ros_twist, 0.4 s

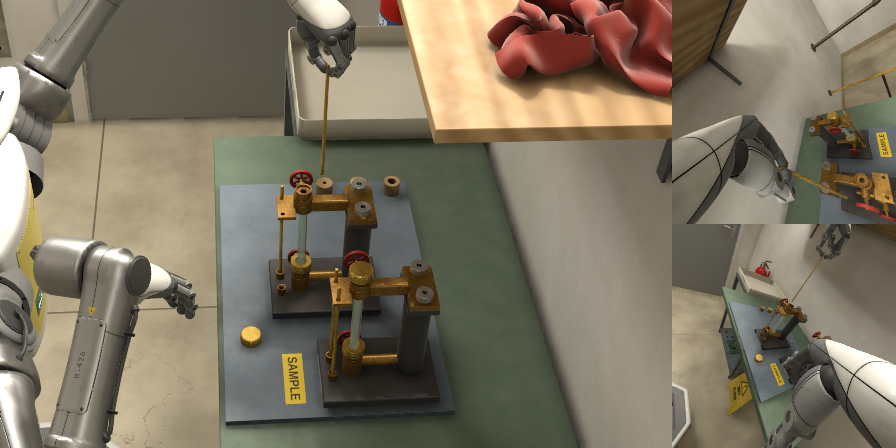R 313 -260 297, 0 0 -100, 79 61 0, 104, tips 9 -10 133, 25 112 135, 7 113 135, -11 113 131. L 624 93 479, 17 4 -98, -61 79 -8, 0, tips 18 -42 122, 19 -60 123, 7 -47 71, -11 -42 66. Base. Camera 385 -1308 1472, 14 72 -68, 99 -14 5

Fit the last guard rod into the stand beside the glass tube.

right_twist: {linear: {x: 0.000, y: -0.001, z: 0.000}, angular: {x: 0.00, y: 0.00, z: 0.00}}
right_gripper: {position: 0.104}
right_thumb: {thumb_x: 0.000, thumb_y: 0.000, thumb_z: 0.000}
right_index: {index_x: 0.000, index_y: 0.000, index_z: 0.000}
right_middle: {middle_x: 0.000, middle_y: 0.000, middle_z: 0.000}
right_ring: {ring_x: 0.000, ring_y: 0.000, ring_z: 0.000}
left_twist: {linear: {x: -0.101, y: -0.095, z: 0.032}, angular: {x: 0.00, y: 0.00, z: 0.00}}
left_gripper: {position: 0.000}
left_thumb: {thumb_x: 0.000, thumb_y: 0.000, thumb_z: 0.000}
left_index: {index_x: 0.000, index_y: 0.000, index_z: 0.000}
left_middle: {middle_x: 0.000, middle_y: 0.000, middle_z: 0.000}
left_ring: {ring_x: 0.000, ring_y: 0.000, ring_z: 0.000}
cmd_vel: {linear: {x: 0.000, y: 0.000}, angular: {z: 0.000}}
